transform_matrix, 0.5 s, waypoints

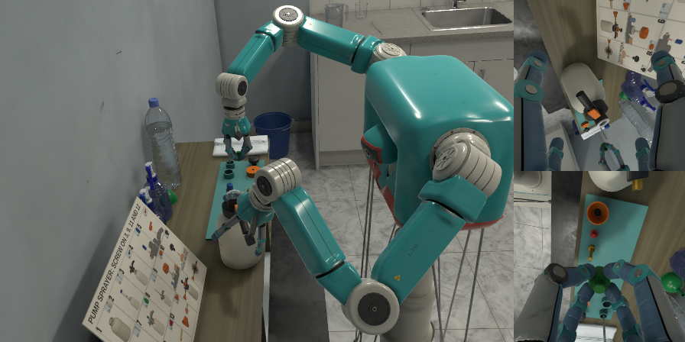R 484 -202 255, 1 1 -100, 77 -64 0, 17, tips 0 -15 123, 15 0 123, 0 16 123, -16 0 123. L 478 176 289, 39 -44 -81, 82 57 8, 126, tips 0 72 123, 72 0 124, 0 -73 124, -73 0 123. Base. Camera 431 1061 981, 0 -85 -53, -100 5 -8
right matrix: 0.639 0.769 0.009 0.484 0.769 -0.639 0.011 -0.202 0.015 0.000 -1.000 0.255; gripper: 0.017; thumb: 0.000 -0.015 0.123; index: 0.015 0.000 0.123; middle: 0.000 0.016 0.123; ring: -0.016 0.000 0.123
left matrix: -0.428 0.817 0.387 0.478 0.695 0.571 -0.437 0.176 -0.578 0.081 -0.812 0.289; gripper: 0.126; thumb: 0.000 0.072 0.123; index: 0.072 0.000 0.124; middle: 0.000 -0.073 0.124; ring: -0.073 0.000 0.123
base: 0.000 0.000 0.000

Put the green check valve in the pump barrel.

right matrix: 0.552 0.834 0.005 0.501 0.834 -0.552 0.011 -0.089 0.012 -0.002 -1.000 0.269; gripper: 0.003; thumb: 0.000 -0.007 0.119; index: 0.002 0.000 0.116; middle: 0.000 0.002 0.116; ring: -0.004 0.000 0.117
left thumb: 0.000 0.073 0.123; middle: 0.000 -0.072 0.124
